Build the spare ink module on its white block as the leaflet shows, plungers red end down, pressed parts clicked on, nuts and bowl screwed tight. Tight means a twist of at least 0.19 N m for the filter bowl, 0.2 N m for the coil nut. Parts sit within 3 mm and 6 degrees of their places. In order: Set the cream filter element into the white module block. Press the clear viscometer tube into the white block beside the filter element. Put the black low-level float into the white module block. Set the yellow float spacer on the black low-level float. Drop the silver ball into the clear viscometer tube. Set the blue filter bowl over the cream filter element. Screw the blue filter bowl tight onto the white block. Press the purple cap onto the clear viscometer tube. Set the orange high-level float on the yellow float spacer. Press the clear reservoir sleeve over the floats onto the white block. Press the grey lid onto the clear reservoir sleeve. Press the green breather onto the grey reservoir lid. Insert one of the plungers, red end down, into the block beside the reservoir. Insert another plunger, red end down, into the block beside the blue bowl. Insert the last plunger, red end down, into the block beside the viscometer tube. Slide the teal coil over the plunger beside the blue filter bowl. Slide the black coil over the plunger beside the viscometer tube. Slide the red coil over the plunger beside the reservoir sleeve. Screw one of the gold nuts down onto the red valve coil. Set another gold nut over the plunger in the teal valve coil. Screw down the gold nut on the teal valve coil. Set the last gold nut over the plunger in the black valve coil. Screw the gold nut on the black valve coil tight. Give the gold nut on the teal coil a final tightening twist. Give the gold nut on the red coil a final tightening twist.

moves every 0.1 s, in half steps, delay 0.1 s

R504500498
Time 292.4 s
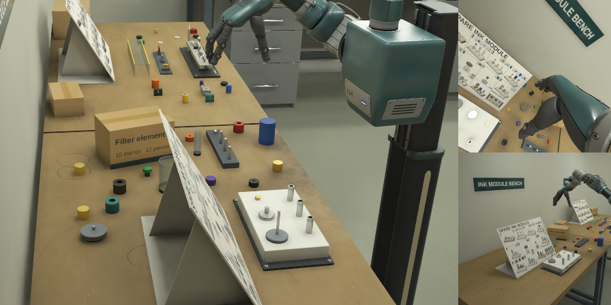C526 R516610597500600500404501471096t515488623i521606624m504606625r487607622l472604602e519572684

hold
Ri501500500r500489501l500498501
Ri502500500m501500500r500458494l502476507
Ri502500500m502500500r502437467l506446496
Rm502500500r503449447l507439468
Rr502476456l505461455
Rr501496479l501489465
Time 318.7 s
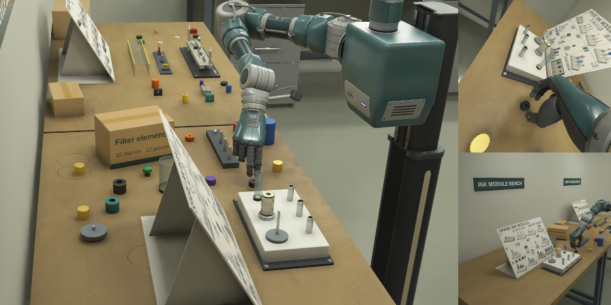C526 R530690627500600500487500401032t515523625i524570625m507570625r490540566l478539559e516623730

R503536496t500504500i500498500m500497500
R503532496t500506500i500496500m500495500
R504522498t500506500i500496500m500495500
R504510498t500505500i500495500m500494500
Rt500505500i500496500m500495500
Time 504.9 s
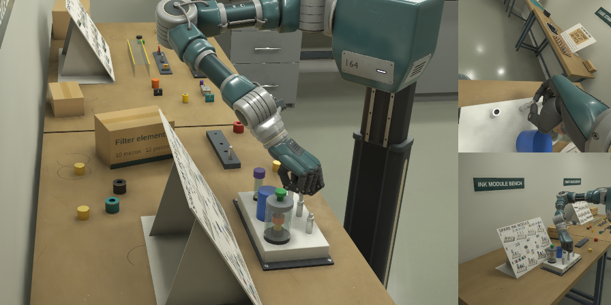C526 R553679574506600500590494457000t518536606i519554608m507545562r490542556l478542551e480603642

R502510499
R503510501
R504510503
R503510501
R503510501
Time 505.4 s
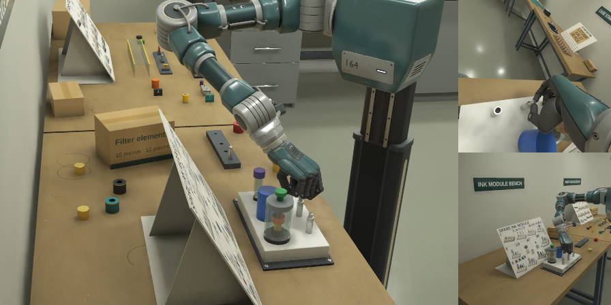C526 R553682574506600500590494457000t518536606i519554607m507545562r490542556l478542551e481605642

R503508501
R503508501
R503510501
R503510501
R503510501
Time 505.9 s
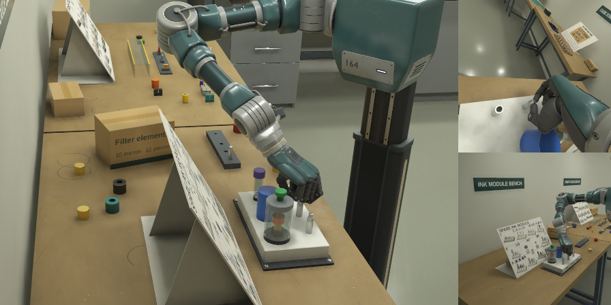C526 R553684574506600500590494457000t518536606i519554607m507545562r490542556l478542551e481606641

R503500501
hold
hold
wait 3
R503498501t501504498i501496498r500501499
Rt500501500i500499500r500501500
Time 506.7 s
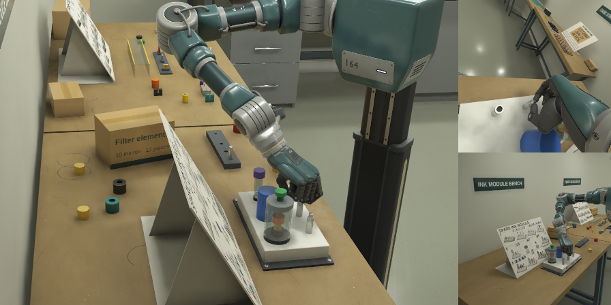C526 R553684574506600500590494457000t518536606i519554607m507545562r490542556l478542551e481606641

Rt500499500i500501500r500499500
R503498501t500498500r500499500
R504496500t500498500i500502500
R504496500t500497500i500502499
Rt500496500i499504500
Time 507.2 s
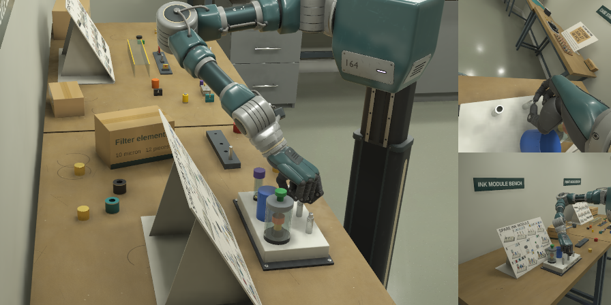C526 R553684574506600500590494457001t518534606i519556608m507545562r490542556l478542551e481606641

R503498501t500498500i499505500m500499505r500498502l500500502
Rm500498507r500499506l501498505
Rm500498508r500499506l500499503
Ri500501500m500500506l501498505
R503490501m500501505r500500502l500499504e499492503
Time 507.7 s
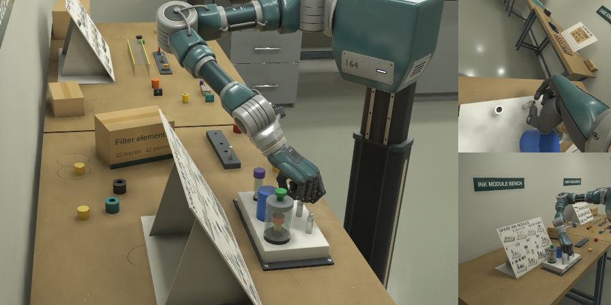C526 R553684574506600500590494457006t518531606i518561608m507543569r490540561l478540555e481606641

R503474501m500500502r500500502l501499503e501476502
R503458501m499500502r500500502l500500502e501460502
R504448500r500500502e499450503
R504442500r500500502e499448503
R503442501e499448503
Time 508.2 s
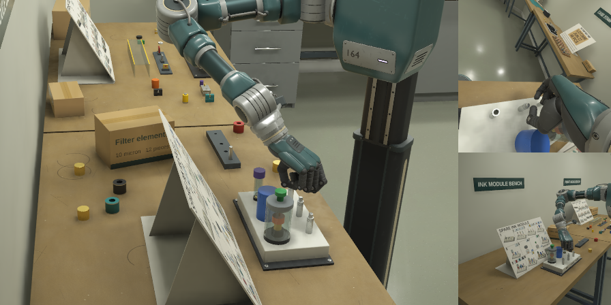C526 R553676574506600500590494457006t518531606i518562608m506543574r490540565l478539559e481598641

R503448501e499452503
R503460501e500458500
R503476501e502470499
hold
hold
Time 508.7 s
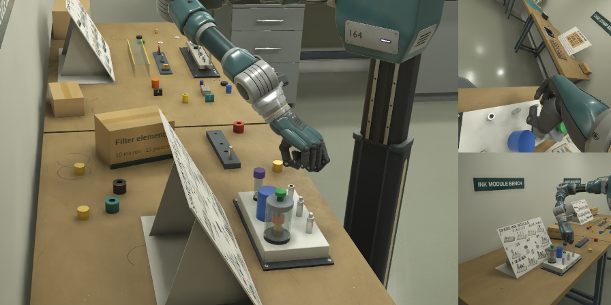C526 R553664574506600500590494457006t518531606i518562608m506543574r490540566l478539559e481587641

hold
hold
hold
R500494509i500501500
R495492521
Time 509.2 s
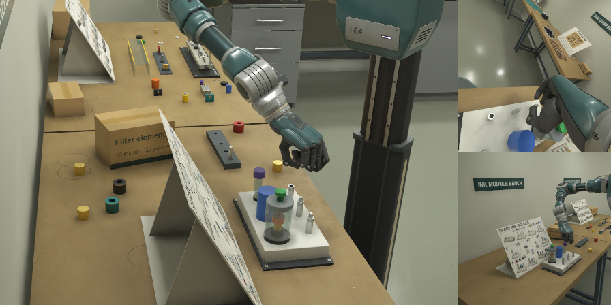C526 R553664574506600500590494457006t518531606i518562608m506543574r490540566l478539559e481586641

R484496542500498500500
R474504561501494502500
R463510580501492502500
R460514591499490503500
R458518597499488503500
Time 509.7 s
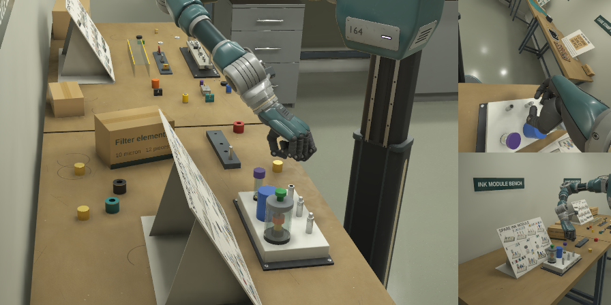C526 R546665589506600500592495461007t518531606i518563608m506543574r490540566l478539559e478586655

R459520598502488504500
R458520597502488504500
R458520597502486504500
R458520597501486502500
R458520597501486502500
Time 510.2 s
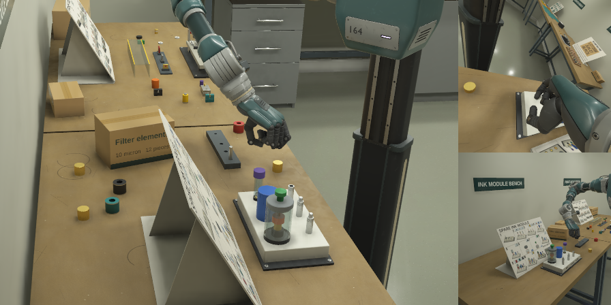C526 R535670614503600500596497472007t518531606i518563608m506543574r490540566l478539559e480585681

R456520596500486504500
R457520598500488504500
R458520597502488504500
R459522594501488502500
R463522583501490502500
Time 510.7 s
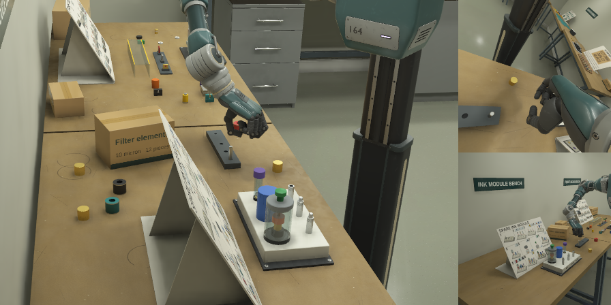C526 R523675639501600500598499482007t518531606i518563608m506543574r490540566l478539559e488582704

R469522569501494502500
R480518547501496502500
R488516529
hold
R499504503
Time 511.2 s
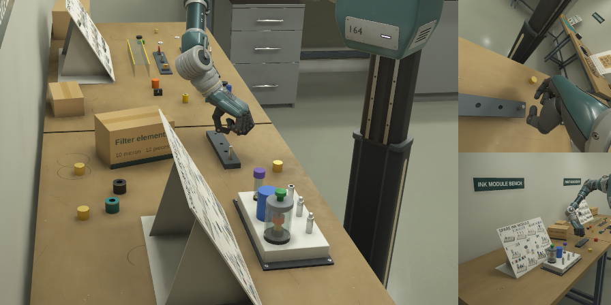C526 R517680653501600500599499487007t518531606i518563608m506543574r490540566l478539559e494580713

R502500499
hold
hold
R503508501
R501518502
R499530503
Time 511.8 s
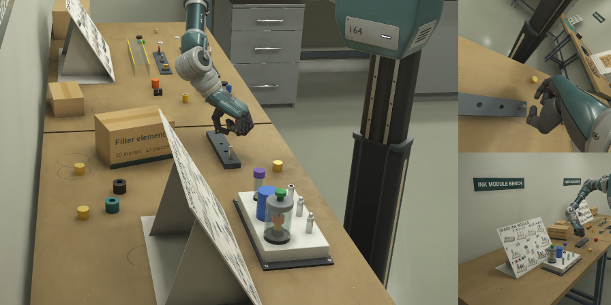C526 R516681653500600500599500487007t518531606i518563608m506543574r490540566l478539559e494580713

R499538503
R501536502
R503530501t500502500i500497500
R503522501t500505500i500495500
R503514501
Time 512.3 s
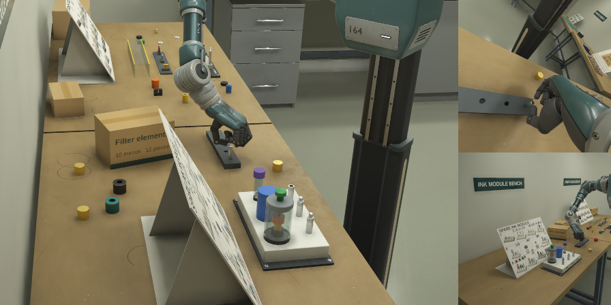C526 R516690654500600500599500487005t518532606i518562608m506543574r490540566l478539559e490583708

R502506499i501495500
Ri501495500
Rt500501500i501495500
R503500501t500499499i500499498m500501500
Rt500502498i500498497m500500498r500500498l501500498
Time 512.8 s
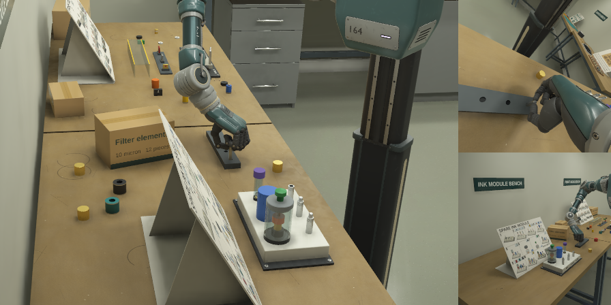C526 R516691653500600500599500487000t518535606i519556609m506543574r490540566l478539559e490583707

Rt501504497i501496497m501500497r500500497
R504496500m500500497l501500497
R504486500t501505498i501495498m500500497r500500497
R504474498m500500497r500500497l500500498
R505472493i500495498m500500497r500500497l500500498
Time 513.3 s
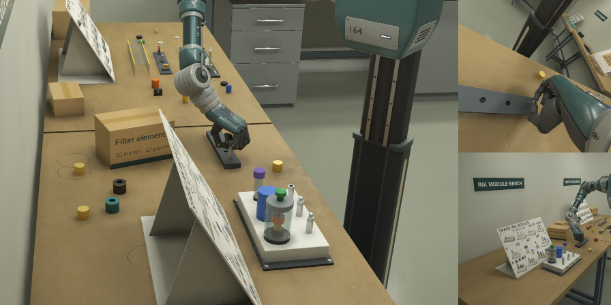C526 R516691654500600500599500487000t518536605i519556607m506543571r490540563l479539557e490583708

R511474483t500505498m500500497r500500497l500500498
R524472460498502501500m500500497r500500497l500501498
R537468437498506501500
R547466418500508500500t501506498i501494497m500500497r500501498l500501498
R552468407500510500500e468512440
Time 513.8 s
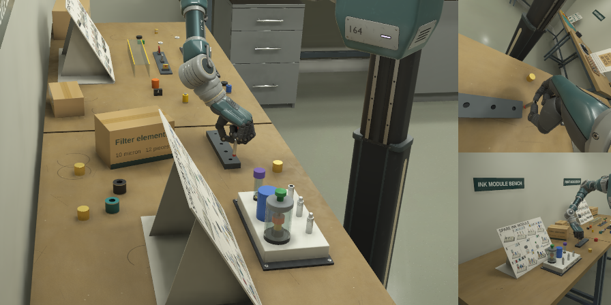C526 R520683646500600499599500485000t517536605i519555608m506543566r490540558l479540553e490582707

R557470402500510500500
R556470400498512501500m500501499r499501499l500501499
R558470401498512501500
R558472404498512501500
R559472406498512501500m500501499r500502499
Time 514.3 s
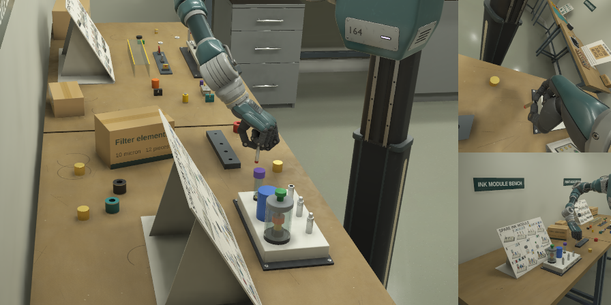C526 R533676621499600500597501476000t518536606i519555608m506544563r490541557l478541552e482586688

R554476410499510498500
R549480417499508498500e491504410
R542486430498508501500
R534492444498506501500
R528498458
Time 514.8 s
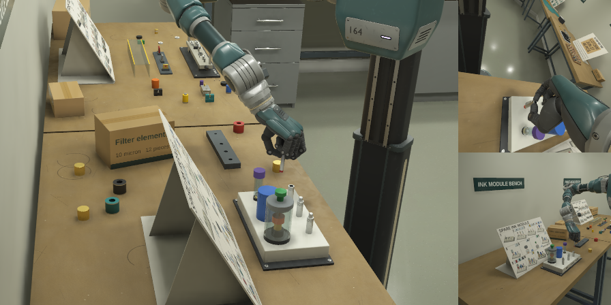C526 R546670599499600499595501468000t518536606i519555608m506545563r490543556l478542551e478588663

R519504472
R512508485
R506506494
hold
hold
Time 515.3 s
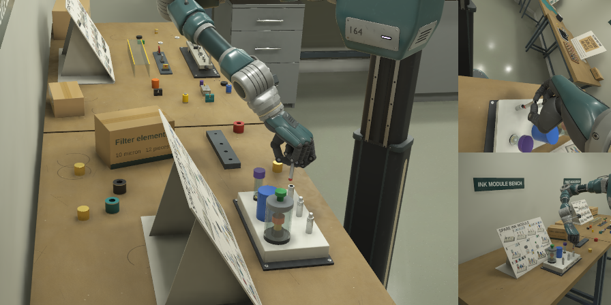C526 R549671592499600499594500467000t518536606i519555608m506545563r490543556l478542551e479590655

hold
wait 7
R504502500501500497500
R504506500501500493500
R503510501502500490500
R503512501502502492500
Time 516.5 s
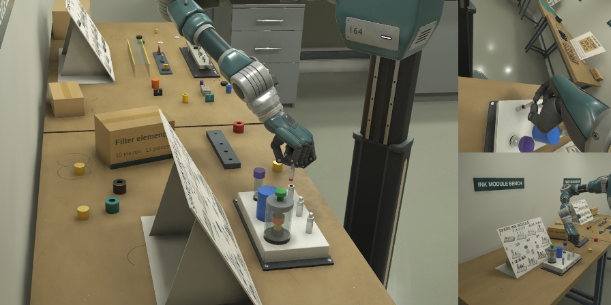C526 R550672592503600499594497467000t518536606i519555608m506545563r490543556l478542551e479592656

R503510501
R503510501
R503510501
R504510500
R504510500
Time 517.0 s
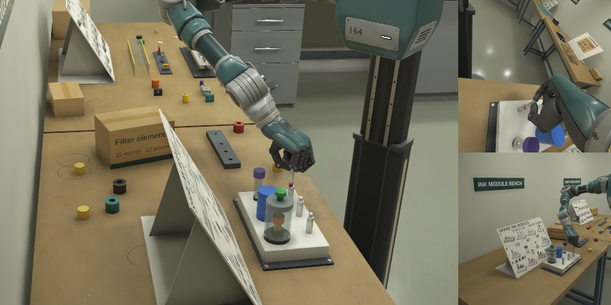C526 R550675592505600500594495466000t518536606i519555608m506545563r490543556l478542551e479593656

R503510501
R503510501
R503508501
R503510501
R503510501
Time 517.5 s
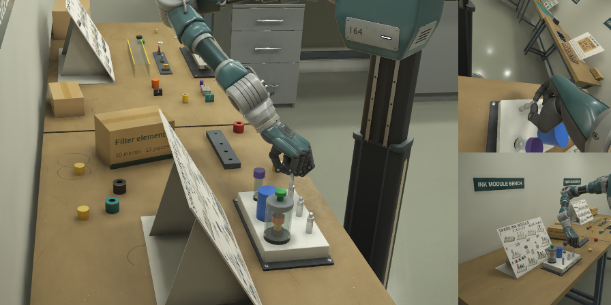C526 R550677592505600500594495466000t518536606i519556608m506545563r490543556l478542551e480595656

R503510501
R503508501
R503510501
R503510501
R502510499
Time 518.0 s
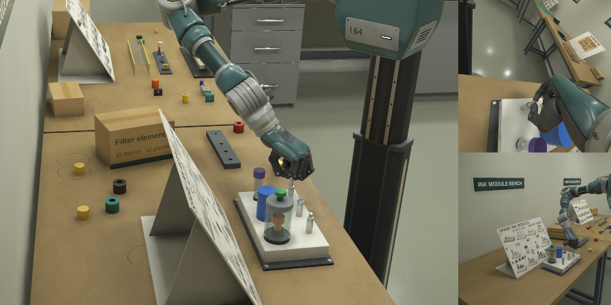C526 R550680592505600500594495466000t518537606i519556608m506545563r490543556l478542551e480596655

R502510499e500500496
R503510501
R503510501
R503510501
R503500501
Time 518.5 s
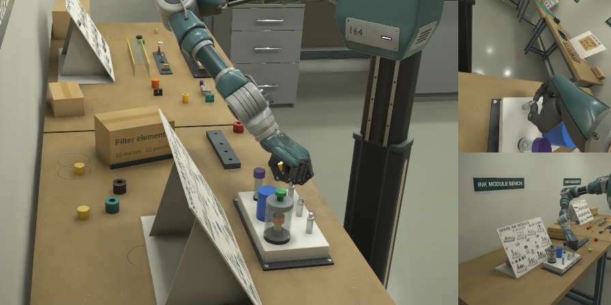C526 R550683592505600500594495466000t518537606i519556608m506545563r490543556l478542551e480597654

hold
hold
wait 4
R503500501
R503504501
R503506501
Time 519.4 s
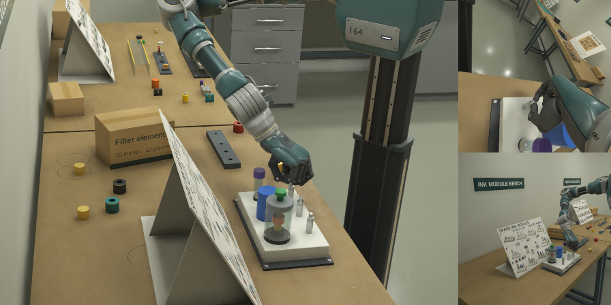C526 R550683592505600500594495466000t518537606i519556608m506545563r490543556l478542551e480597654

R503508501
R503508501
R503510501
R503500501
hold
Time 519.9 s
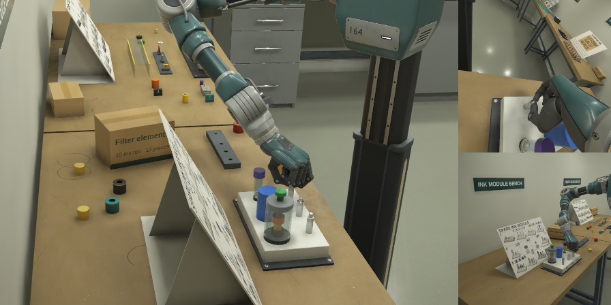C526 R550684592505600500594495466000t518536605i519555607m506545563r490543556l478542551e481598654

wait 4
Rt501505498
R503498501t500502499i500497499
Rt500499500i500500501
Ri500501500
R503498501t500498500i500502500
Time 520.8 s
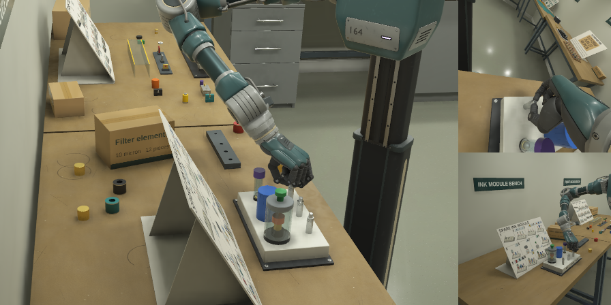C526 R550684592505600500594495466000t518535606i518556608m506545563r490543556l478542551e481598654

R503496501t500498500i500502499
R503494501t500497500i499503499
R504488500
R504478500t500499500i499504500m500499503r500499502l500499501
R504460500m500499506r500500504l500498504
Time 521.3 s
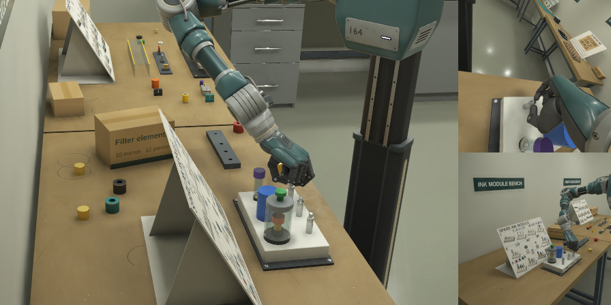C526 R550683592505600500594495466005t518532606i518560607m506545563r490543556l478542551e480597654

R503446501r500499503l500499503
R503440501m500500506r500498506l501499506
R503442501t500499501m500500506
R504454500r500500503l501499504
R504468500r500500502
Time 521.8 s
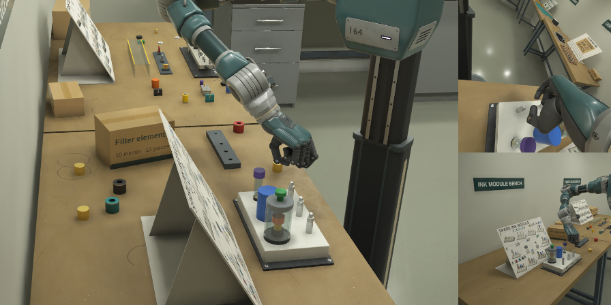C526 R550670592505600500594495466006t517532606i518563608m506544571r490541563l479539558e479591657

Rr500500502
R503494501m500500501
hold
Rr500500501
hold
Rt500497504i499504506m500500504
Rt500486514i500517516m499502521
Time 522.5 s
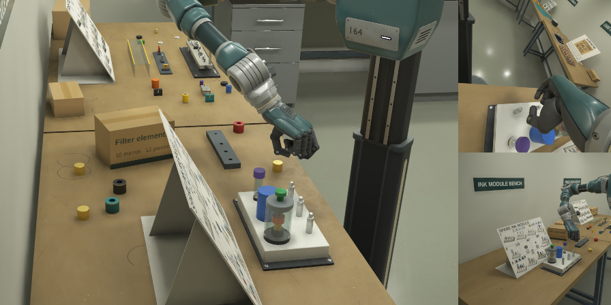C526 R550666592505600500594495466007t517531607i518563608m506544574r490540566l479539559e478589658

Rt501470517i502531517m498523542
Rt499465512i507536509m499551545
Rt499472503i505522501m501554528
Rt497485499i504511498m502541509
Rt498493498m501519500
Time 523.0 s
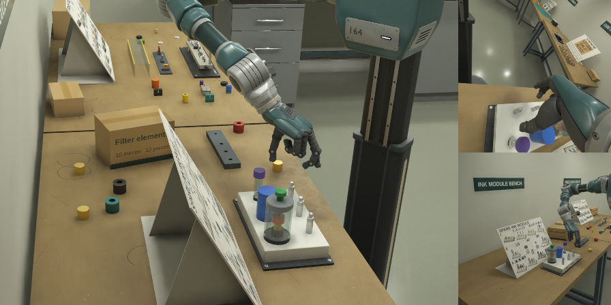C526 R550666592505600500594495466085t517495625i522603625m505587625r490540566l479539559e478589658

hold
hold
R502486499t500506502i500497501m500497500
R500468500t500512501i500491501m500491500
R488444499t500516501i500488501m500488500
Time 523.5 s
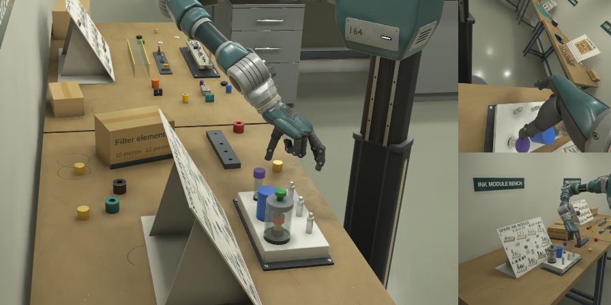C526 R550665592505600501594495466096t515489623i523605625m506605625r490540566l479539559e478589658

R473426501498502501500i501489500m500488500
R443416499498508501500t500510500i501490500m500488500
R415416498500514500500t500512500i500489500m500488500e501460570
R392426496501520502500t500513500i500489500m500488500e504464575
R378438497501524502500t500511500i500489500m500488500e507474569
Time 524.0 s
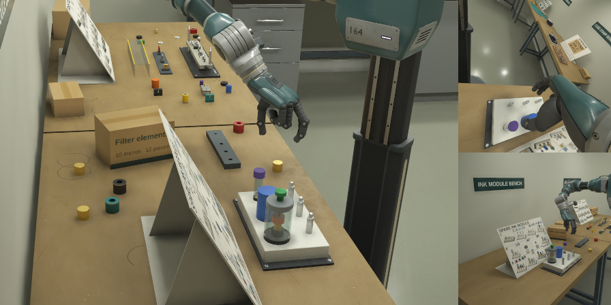C526 R538647592505600499592495461062t515509625i524587626m506586625r490540566l479539559e478580669

R371450496501526502500t500499500i500500499m500499500e510486558
R368456495501526502500t500504499i500498499m500498499r500500499l500500499e509490547
R368460495501528502500t500499500i500497500m500498500r500499500l500500501e508490532
R368460495502530504500t500504500m500495500
R368460495502530504500i500495500r500500501l500500501
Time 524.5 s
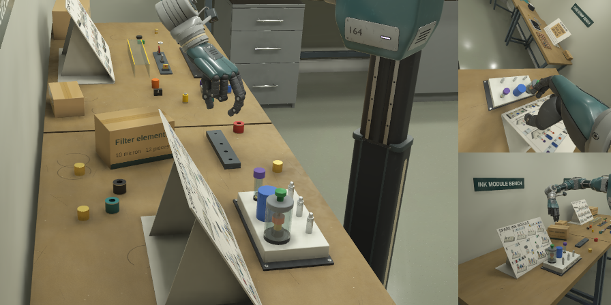C526 R504634591504600499581496441044t515518624i524578625m506577625r490540566l479539559e480576683

R369462497502530504500t500504500i500499500m500499500r500501500l500500499
R368464495502530504500t500508499i500497499m500497499r500501498l500500498
R368472495500528504500t500501500i500499500m500499500r499500500l501500500
R371502496500526504500t500498500
R380538496501524502500r500500501l500500501
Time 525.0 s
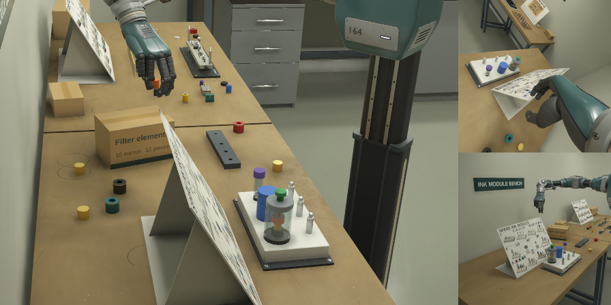C526 R466625589501600499561498421034t515523624i524573625m506573625r490540565l479539559e479574681

R410582496501522502500
R443616494502518504500e495534464
R476636497502510504500e497542468
R495642498e502550470
R504644500e502558465
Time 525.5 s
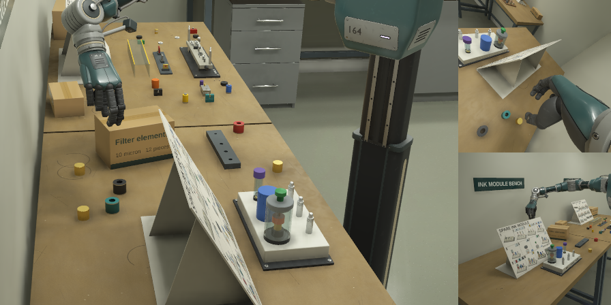C526 R447646588501600500548499413038t515520624i524573625m506573625r490540566l478539560e478580673

R504638500
R504620500
R504596500
R504568500
R504544500
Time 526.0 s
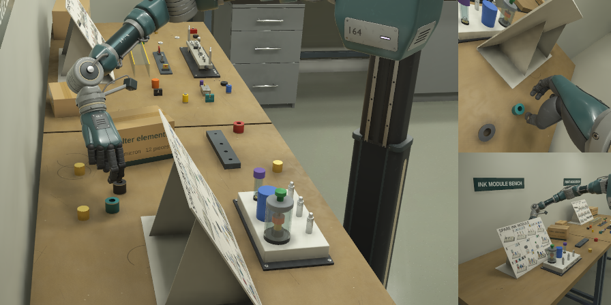C526 R447679588501600500549500413038t515520624i524573625m506573625r490540566l478539560e479594664

R504520500
hold
hold
hold
hold
hold
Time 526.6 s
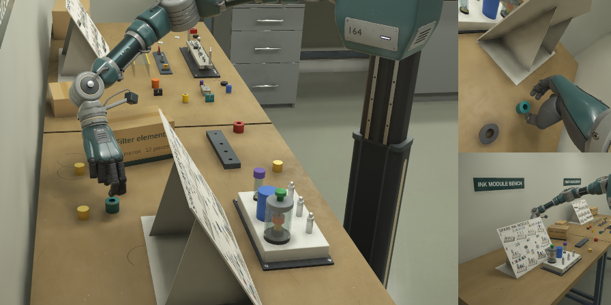C526 R448685588500600500548500413038t515520624i524573625m506573625r490540566l478539560e480598662

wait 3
R503510501
R504524503
R505538502
R504542503t500503500i500498500m500498500
R504534503t500505500i500492500m500495500
R504522503i500496500
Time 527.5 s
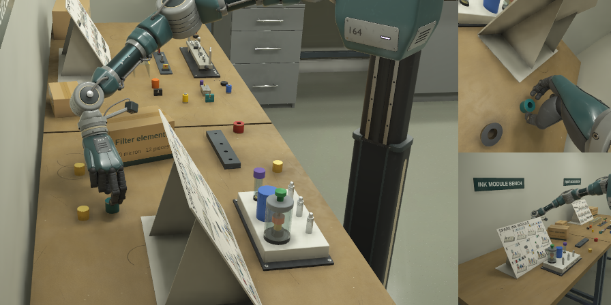C526 R448692589500600500549500413037t515521624i524573625m506573625r490540566l478539560e482603659

R503508501t500504500i500495500m500495500
R504502500t500504500i500498500m500495500
Rt500501500i500499500m501500500
Rt501507498i499497499m500498499r500500498l501500498
Rt501513497i499495499m500496498r500500497
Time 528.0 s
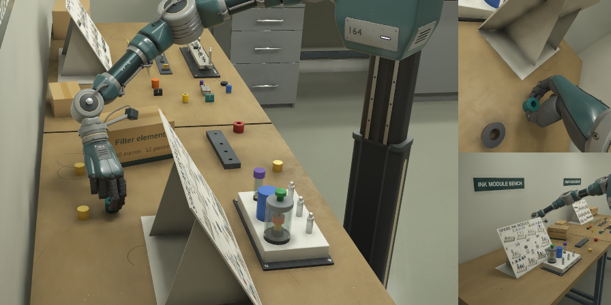C526 R448695589500600500549500413028t515525625i524567625m506567625r490540566l478539560e482605658

Rt501513497i499494499m500494498l501501497
Rt501513497i499492498m500493498r500500497
R504484500t501513497r500500497l501500497
R503466501r500500497l500500498
R503438501r500500497l500500498
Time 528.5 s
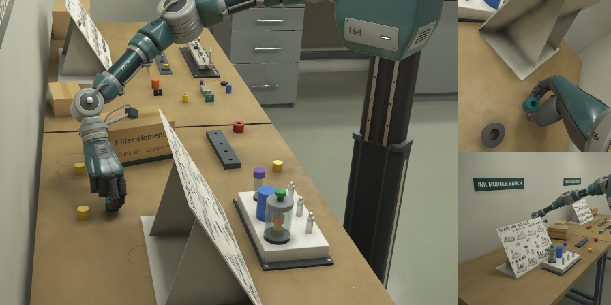C526 R448694588500600500548500413025t515526624i524567625m506566625r490540561l479539556e482604658

R504414503r500500497l500500498
R505386502
R505370502r500501498l500501498
R504360500
R504356500
